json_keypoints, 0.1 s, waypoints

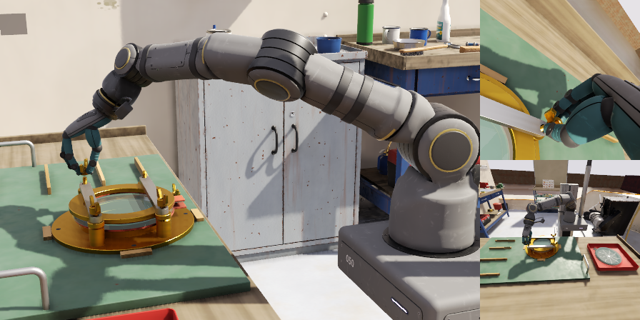R 565 -363 105, 0 -1 -100, 93 -35 1, 7, tips 13 29 104, 18 46 105, 4 51 104. Base. Camera 645 873 476, -28 -92 -29, -95 30 -1
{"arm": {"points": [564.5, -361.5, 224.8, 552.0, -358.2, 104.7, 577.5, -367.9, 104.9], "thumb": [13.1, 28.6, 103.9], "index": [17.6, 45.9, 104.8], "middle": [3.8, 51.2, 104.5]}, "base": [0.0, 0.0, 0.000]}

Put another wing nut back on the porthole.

{"arm": {"points": [564.6, -360.3, 220.5, 555.9, -359.2, 100.4, 574.6, -366.4, 100.7], "thumb": [15.4, 41.9, 99.0], "index": [16.8, 36.1, 100.9], "middle": [4.1, 45.6, 102.0]}, "base": [0.2, 0.6, 0.000]}
